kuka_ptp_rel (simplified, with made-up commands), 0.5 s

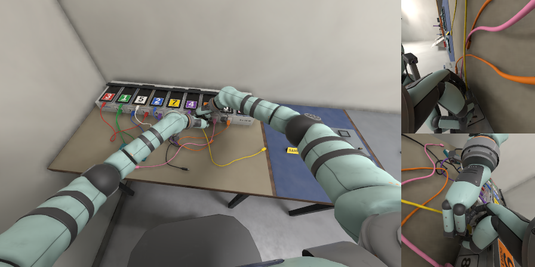R joints 67 36 -63 59 114 -53 -40, 611 -94 781, 9 3 -100, 28 96 6, 4, tips 14 28 90, 20 50 92, 6 38 52. L joints 56 10 -45 62 71 -41 -74, 599 -95 782, 70 -19 -69, 26 97 0, 0, tips 18 -35 86, 16 -47 89, 5 -36 57. Torso joints 219. Base. Head -9 46. Camera 148 -12 1332, 57 -10 -81, -15 -99 2

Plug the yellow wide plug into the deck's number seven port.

R: PTP_REL {A1 0.30, A2 -1.34, A3 0.62, A4 -2.86, A5 0.99, A6 -0.96, A7 -1.63}
R: GRIP(0.0)
R: SET_thumb({thumb_x -0.4, thumb_y 0.6, thumb_z 0.3})
R: SET_index({index_x -2.1, index_y 3.7, index_z 2.5})
L: PTP_REL {A1 1.14, A2 -0.91, A3 0.32, A4 -3.59, A5 2.10, A6 1.28, A7 -3.36}
L: GRIP(0.4)
L: SET_thumb({thumb_x 0.4, thumb_y -1.1, thumb_z 1.3})
L: SET_middle({middle_x 0.0, middle_y -1.1, middle_z -2.9})
SET_base({forward -0.4, left -0.1, turn_left -0.03})
